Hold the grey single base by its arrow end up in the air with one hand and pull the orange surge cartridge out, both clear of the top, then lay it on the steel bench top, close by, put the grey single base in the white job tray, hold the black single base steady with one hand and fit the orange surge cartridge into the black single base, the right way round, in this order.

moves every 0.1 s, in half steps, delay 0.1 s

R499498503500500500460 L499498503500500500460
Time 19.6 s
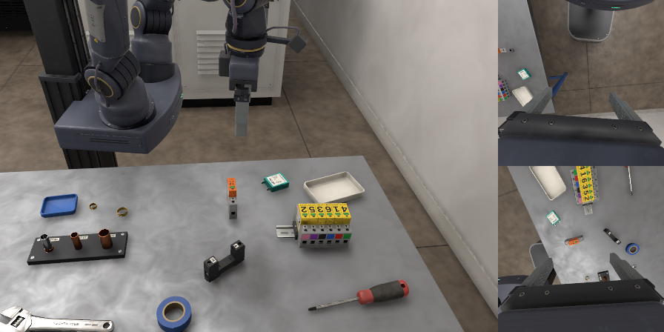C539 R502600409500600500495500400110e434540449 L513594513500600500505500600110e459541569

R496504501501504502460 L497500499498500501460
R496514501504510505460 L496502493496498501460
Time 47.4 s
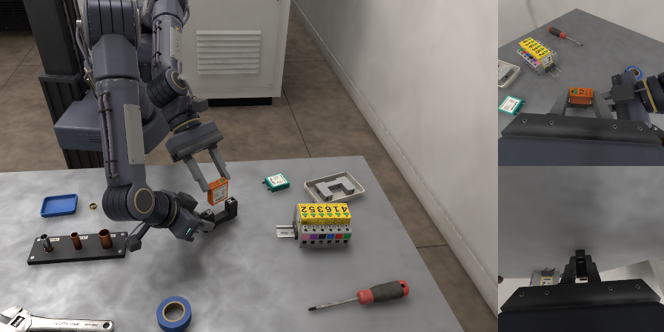C539 R484664398554571545436500577017e442563422 L490642404549565442423501436044e450581512

hold
L497502503
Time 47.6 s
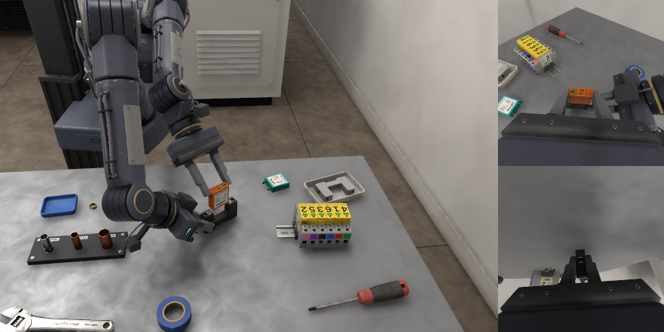C539 R484664399554571545436500577017e442563422 L490644403549564441423501436044e450581512

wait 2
L499500503
L501504504
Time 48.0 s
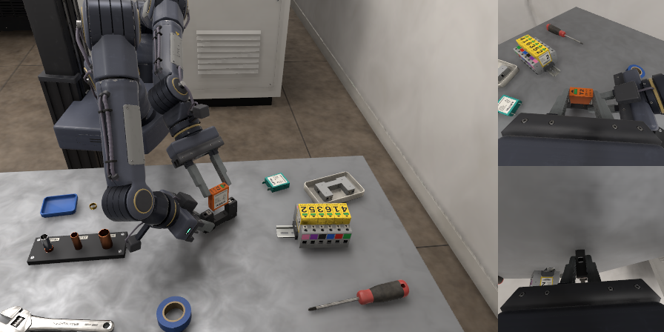C539 R484664398554571545436500577017e442563422 L490644404549564441423501436044e450581512

L499508504
L499512504
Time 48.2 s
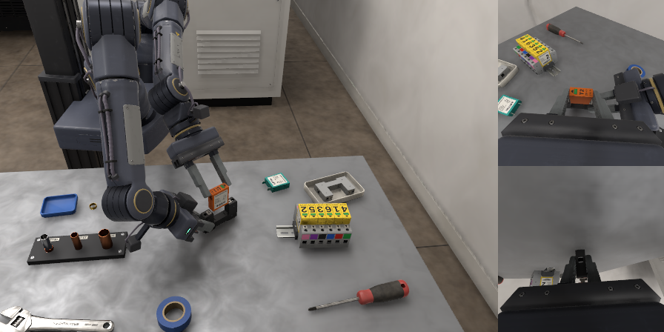C539 R484664398554571545436500577017e442563422 L490644404549564441423501436044e450582512

L497518503
L499522503
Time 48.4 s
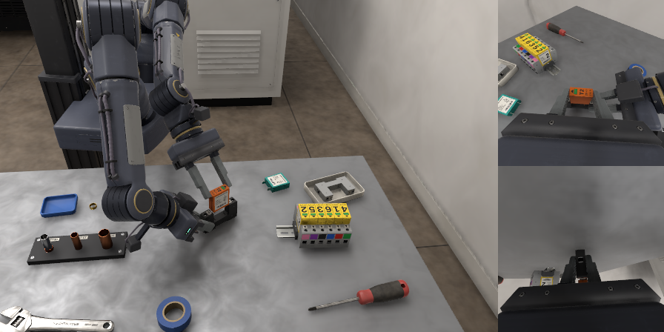C539 R484664398554571545436500577017e442563422 L490645404549564441423500436044e450582512

R499498503 L497526503
L497526503
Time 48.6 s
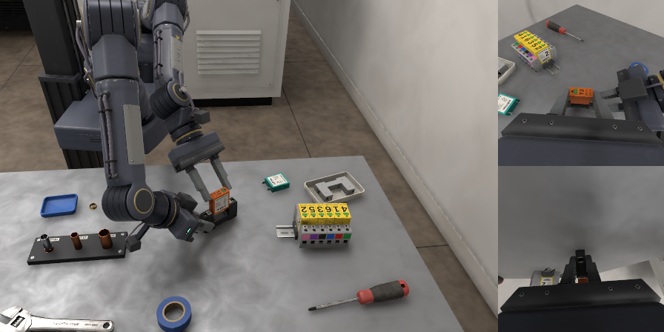C539 R484664398554571545436500577017e442563422 L490648404549564441423501436044e450583511

L497526503
L497528503
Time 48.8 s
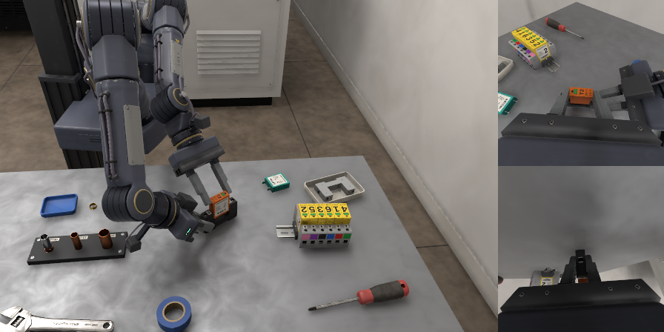C539 R484664398554571545436500577017e442563422 L490651404549564441423500436044e450584511

L496534506
L496540506
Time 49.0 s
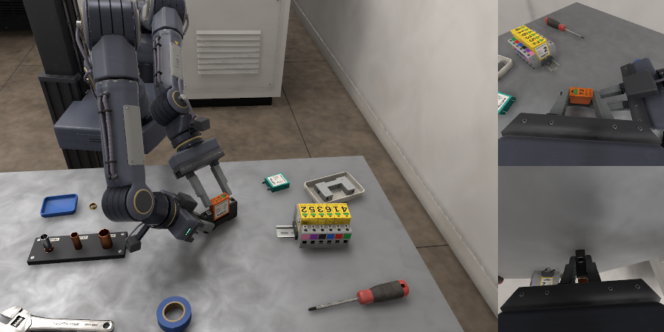C539 R484664398554571545436500577017e442563422 L490652404550564441423500436044e449585510

L496544508
L496546508
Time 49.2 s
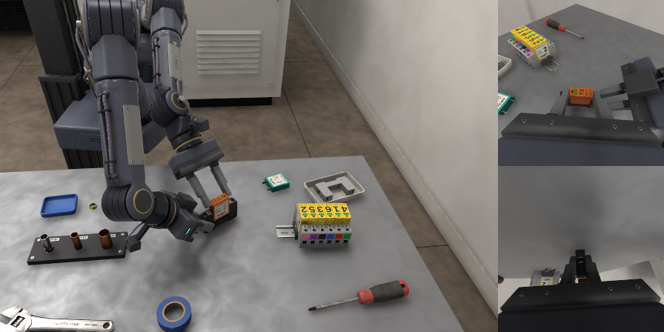C539 R484664398554571545436500577017e442563422 L490652404550562440423501436044e449585510

hold
hold
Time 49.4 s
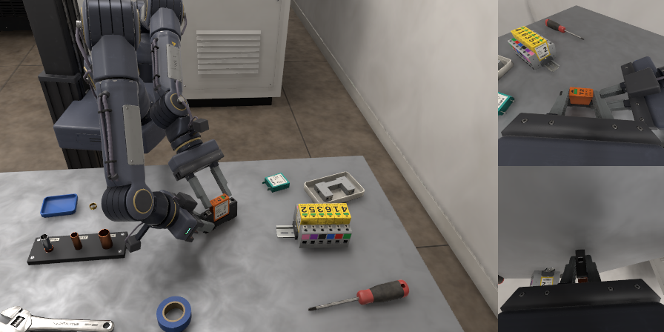C539 R484664398555571545436500577017e442563422 L490652404551561439423500436044e448585510

hold
L496520506
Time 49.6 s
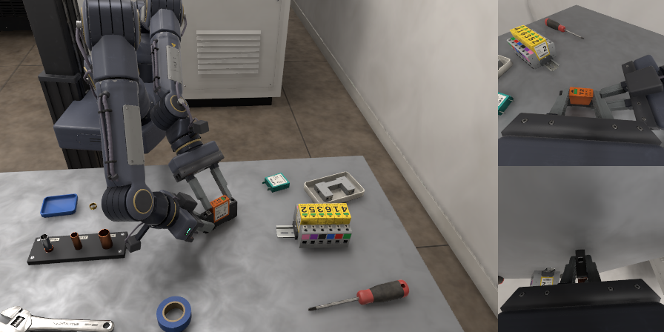C539 R484664398554571545436500577017e442563422 L490653404551561440423500436044e448585510

R499498503 L497504503
R499500503 L497496503
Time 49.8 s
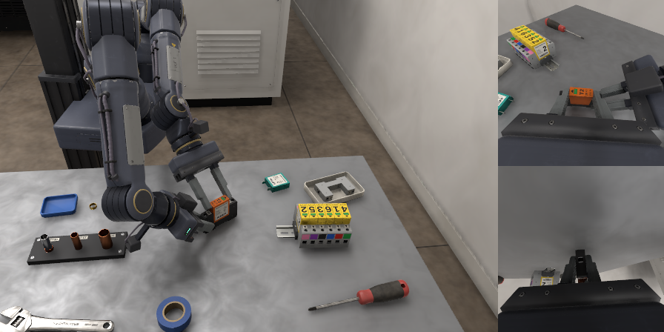C539 R484664398554571545436500577017e442563422 L490653404551562440423501436044e448585510

R499502503 L497492503
L497490505
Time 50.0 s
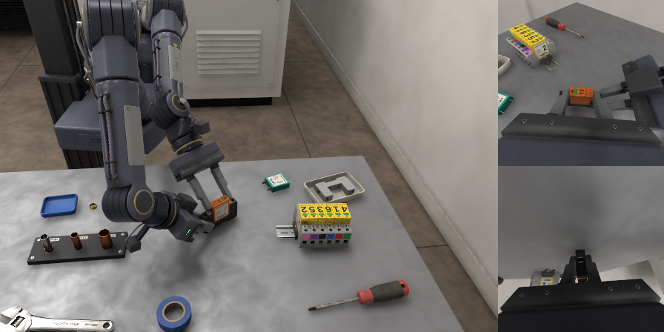C539 R484664398554571546436499577017e442563422 L490653403550563441423501436044e449586510

hold
L497490503
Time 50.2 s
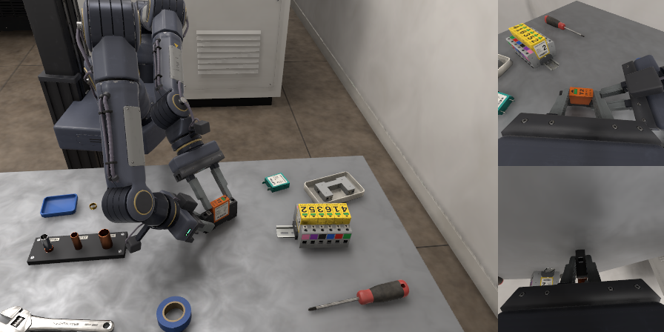C539 R484664399554571546436499577017e442563422 L490653404550564441423501436044e449586510

hold
R498504501497500499500 L497492503
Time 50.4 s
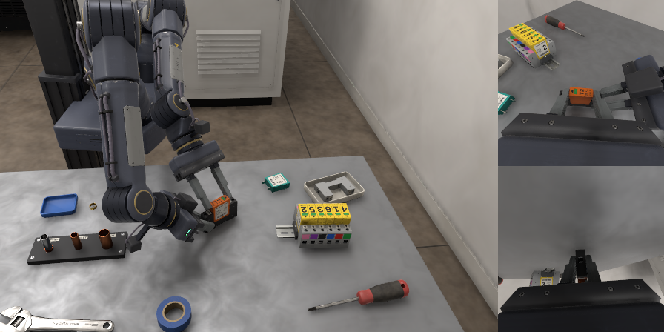C539 R484664399554570546436499577017e442563422 L490653404550564442423501436044e449586510

R498502501 L497496503
R498500501 L497500503500500500515
R498498501
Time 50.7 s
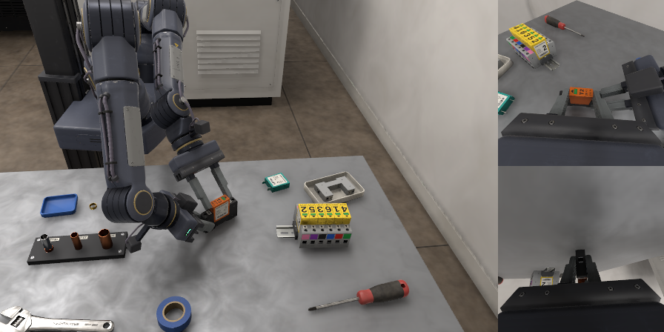C539 R484664399554570546436499577017e442563422 L490653404550564442423501436044e449586510

hold
L497502503501500502500
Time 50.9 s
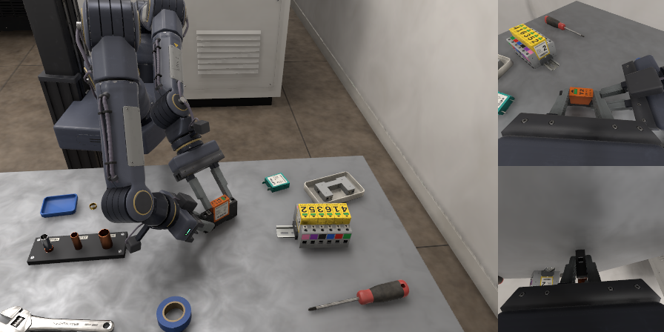C539 R484664398554570546436499577017e442563422 L490653403550564441423501436051e449586510

hold
hold
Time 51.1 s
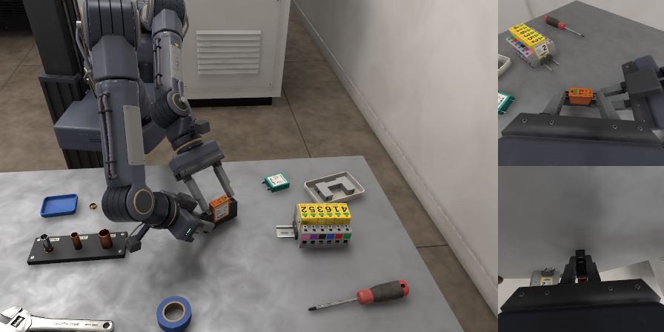C539 R484664398554571545436500577017e442563422 L490653404549564442423501436059e450586510

L497498505
L494484508
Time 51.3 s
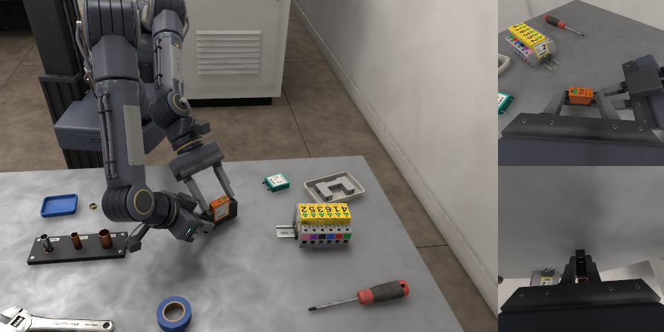C539 R484664398554571545436500577017e442563422 L490653404549565442423501436059e450586510

L492466509
R499490498 L489440512
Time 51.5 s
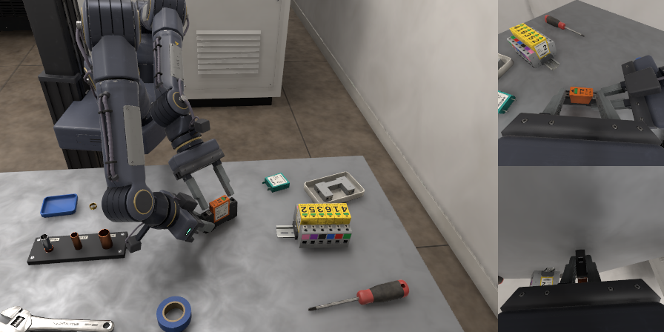C539 R484664398554571545436500577017e442563422 L490651404549564442423501436059e450585510

R499484492 L488420515
R504482467 L489404512
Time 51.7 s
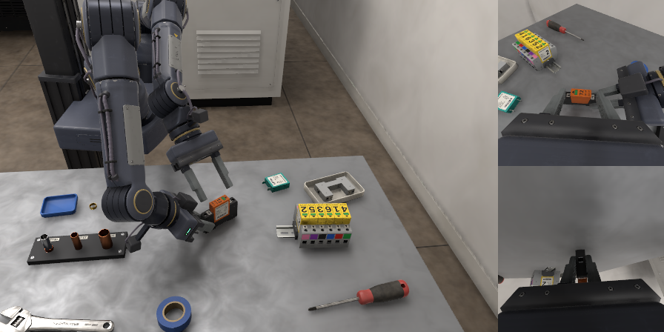C539 R484663398554571545436500577017e442563422 L489645405549564442423501436059e449581512

R508484442 L492404509
R511492418 L496422506
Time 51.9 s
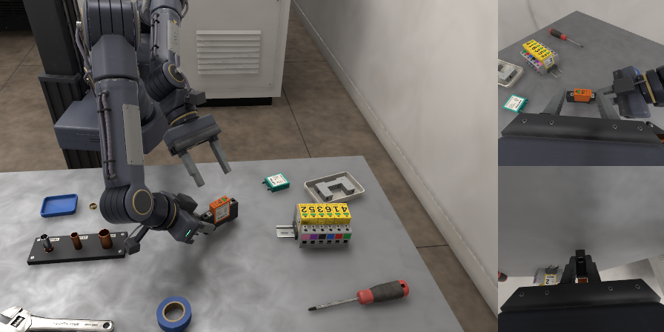C539 R485661392554571545436500577017e442565421 L488632406549564442423501436059e449574516

R514496409 L496444506
R515498405499500498500 L497468505
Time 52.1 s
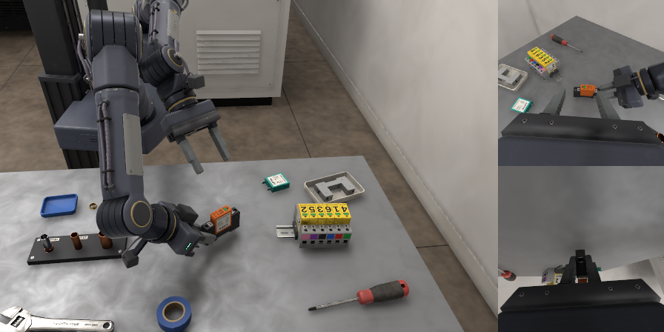C539 R486661385554571546436499577017e443568419 L488628407549565442423501436059e449572517

R515500411
R510506434
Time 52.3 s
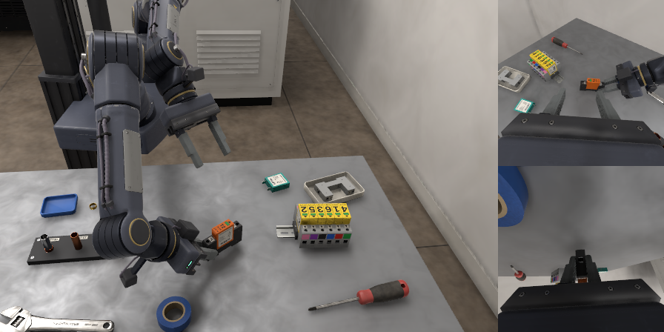C539 R488661373554571546436500576017e444579412 L488625407549565442423501436059e450571518

R505512458
R503510482
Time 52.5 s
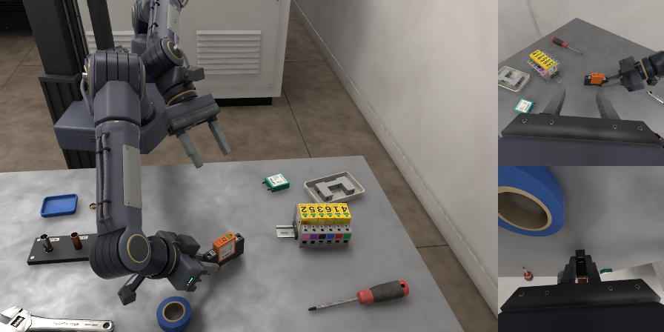C539 R488662369554571546436500576017e444582411 L488625407549565442423501436059e450571518

R501508496500500500519
R499504503
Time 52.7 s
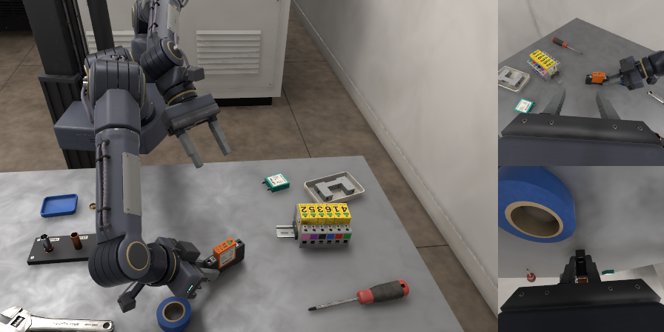C539 R489664367554571546436500577017e444586409 L488625407549565442423501436059e450571518

hold
hold
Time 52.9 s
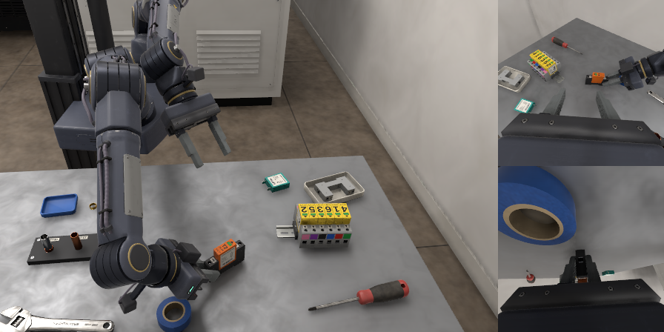C539 R489664367554571546436499577017e444587409 L488625407549565442423501436059e450571518

hold
hold
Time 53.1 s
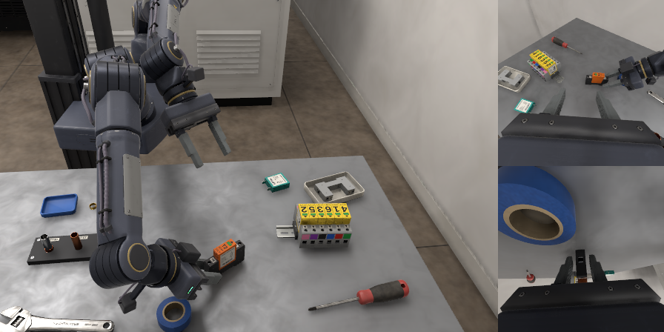C539 R489664367554571546436500577037e444586409 L488625407549565442423501436059e450571518

R496496501
R491482497
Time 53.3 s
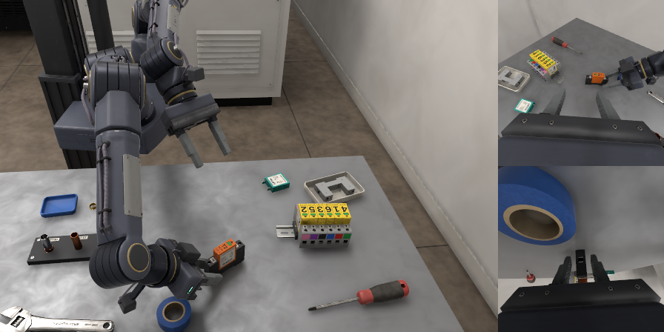C539 R489664367554571546436500577036e444586409 L488625407549565442423501436059e450571518

R484466490
R480440485
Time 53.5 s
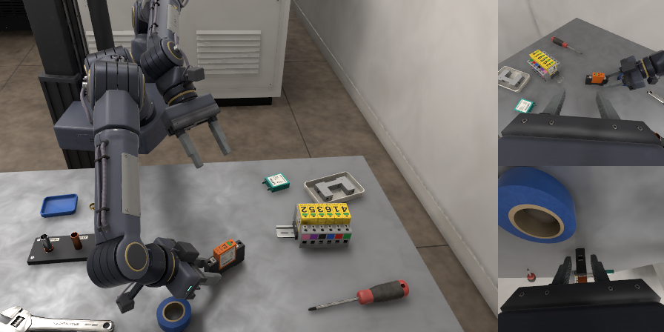C539 R488662366554571546436500577036e443586409 L488625407549565442423501436059e450571518

R479418486
R485396492
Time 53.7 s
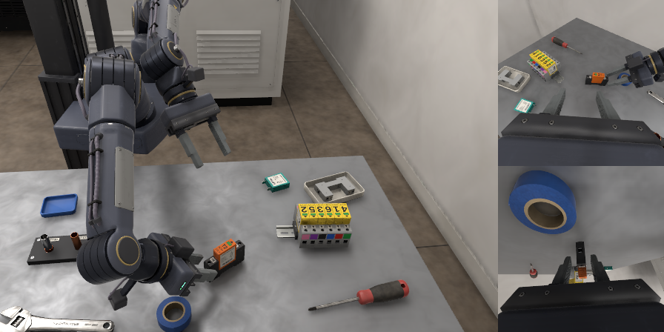C539 R486656364554571546436500577036e442585409 L488625407549565442423501436059e450571518

R494394500
R499408503
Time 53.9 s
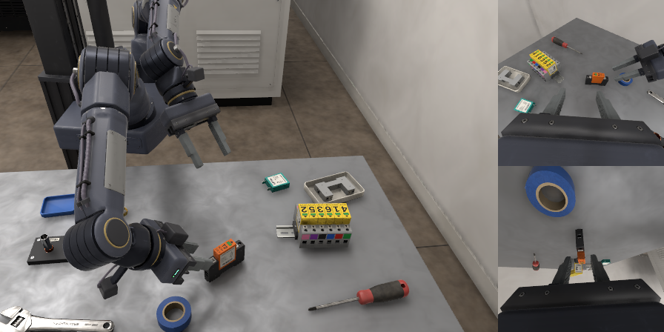C539 R484645363554571545436500577036e440580410 L488625407549565442423501436059e450571518

R499432503
R499462503
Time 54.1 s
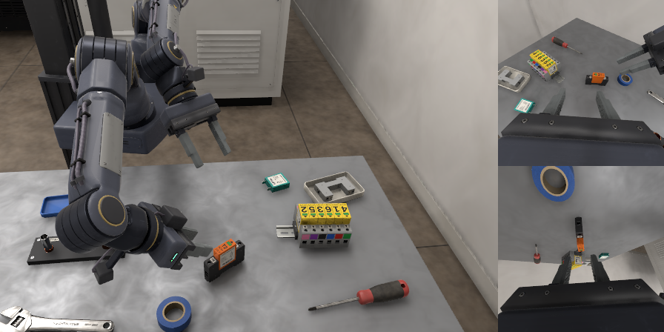C539 R484637364554571545436500577036e439577412 L488625407549565442423501436059e450571518

hold
hold
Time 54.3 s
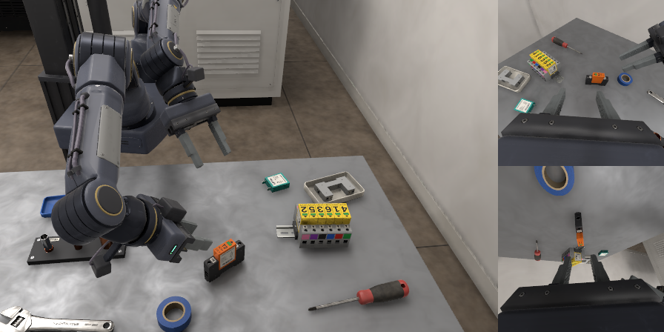C539 R484634364554571546436499577036e439575413 L488625407549565442423501436059e450571518

hold
hold
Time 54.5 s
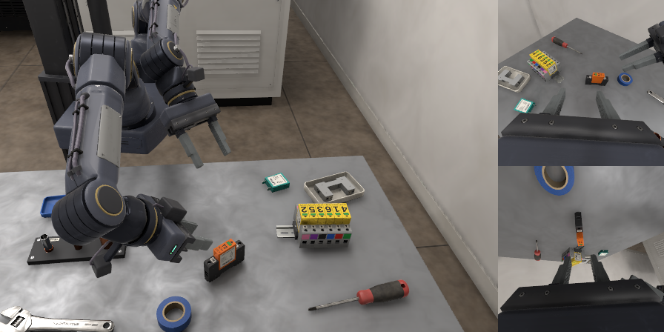C539 R485634364554571546436500577036e439575413 L488625407549565442423501436059e450571518

hold
hold
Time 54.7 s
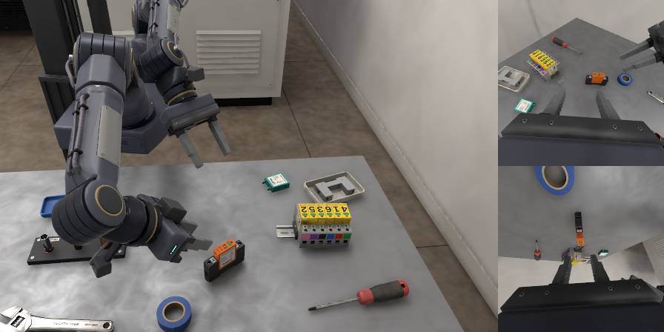C539 R485634364554571546436500577036e439575413 L488625407549565442423501436059e450571518

hold
hold
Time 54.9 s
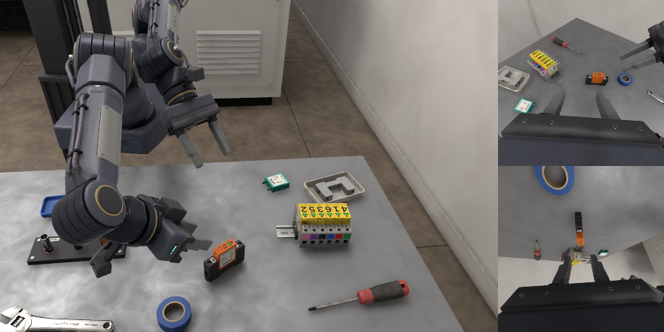C539 R485634364554571546436500577036e439575413 L488625407549565442423501436059e450571518

hold
hold
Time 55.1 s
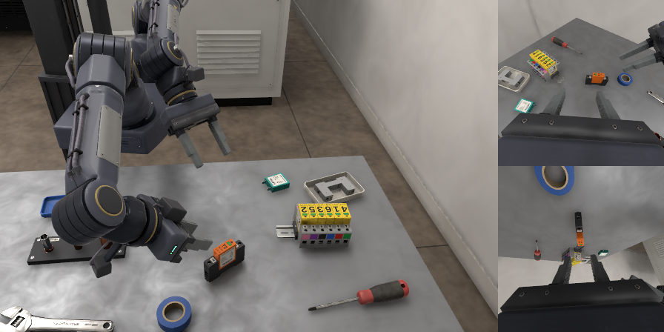C539 R485634364554571546436500577036e439575413 L488625407549565442423501436059e450571518

done
